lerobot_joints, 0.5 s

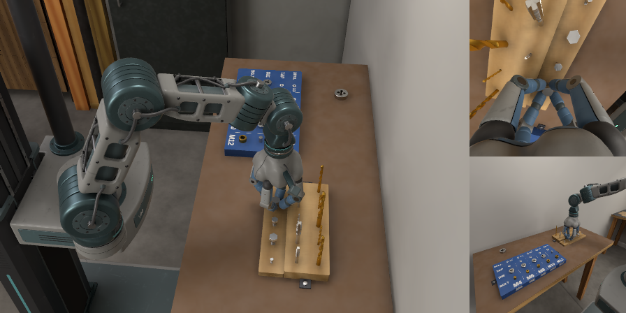R joints 64 -87 20 99 0 61 -135, 494 1 45, 0 0 -100, -93 38 0, 17, tips 0 -18 158, 17 0 158, 0 19 158, -18 0 158. Torso joints 545. Base. Camera 510 -789 980, -9 70 -71, 99 12 -2
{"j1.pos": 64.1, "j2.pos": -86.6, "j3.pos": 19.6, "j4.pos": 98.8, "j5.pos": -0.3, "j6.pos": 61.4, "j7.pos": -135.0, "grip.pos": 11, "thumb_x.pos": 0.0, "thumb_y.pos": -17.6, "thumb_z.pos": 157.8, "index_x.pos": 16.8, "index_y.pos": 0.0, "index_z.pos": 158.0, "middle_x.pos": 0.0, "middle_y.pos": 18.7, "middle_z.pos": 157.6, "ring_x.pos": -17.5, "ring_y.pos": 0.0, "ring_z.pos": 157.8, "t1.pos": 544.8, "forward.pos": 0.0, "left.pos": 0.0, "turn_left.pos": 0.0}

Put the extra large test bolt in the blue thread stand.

{"j1.pos": 63.6, "j2.pos": -86.2, "j3.pos": 18.5, "j4.pos": 98.1, "j5.pos": -0.4, "j6.pos": 63.1, "j7.pos": -135.1, "grip.pos": 1, "thumb_x.pos": 0.0, "thumb_y.pos": -11.6, "thumb_z.pos": 154.8, "index_x.pos": 6.7, "index_y.pos": 0.0, "index_z.pos": 152.5, "middle_x.pos": 0.0, "middle_y.pos": 8.5, "middle_z.pos": 152.5, "ring_x.pos": -7.5, "ring_y.pos": 0.0, "ring_z.pos": 152.8, "t1.pos": 544.9, "forward.pos": 0.0, "left.pos": 0.0, "turn_left.pos": 0.0}
